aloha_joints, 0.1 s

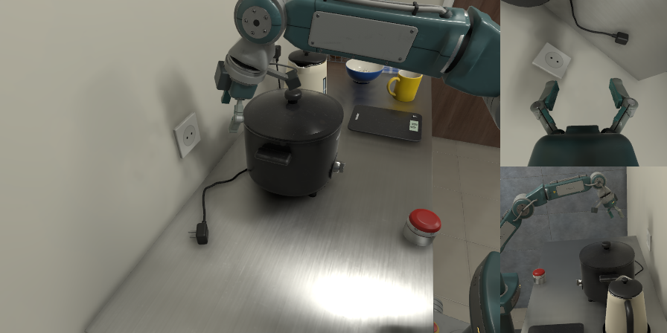R joints -6 36 47 -4 74 -33, 692 60 280, 40 -3 -91, -58 77 -28, 64. Camera 439 478 572, 35 -67 -66, -91 -41 -6
[-0.108, 0.624, 0.819, -0.076, 1.287, -0.573, 0.92]

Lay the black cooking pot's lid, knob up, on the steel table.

[-0.015, 0.530, 0.926, 0.017, 1.250, -0.554, 0.92]
